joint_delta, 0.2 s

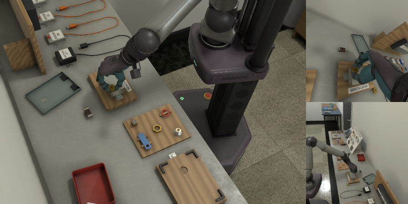R joints -57 19 -26 109 -33 31 71, 491 217 61, -1 1 -100, 98 -19 -1, 17, tips 15 30 124, 24 61 125, 7 63 125, -10 42 56, -22 42 51. Torso joints 591. Base. Camera 526 983 1013, -14 -58 -80, -99 16 6

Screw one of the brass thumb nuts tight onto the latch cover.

R426588443396555723751485t503513497i499494498m499492497r500500500l500500500 B500500500
